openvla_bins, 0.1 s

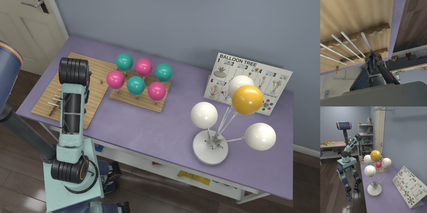R -569 -3 1300, -67 18 72, -30 83 -48, 5. Base. Camera 1225, 5 -49 -87

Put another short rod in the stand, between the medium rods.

140 125 114 126 127 127 0 128 128 128
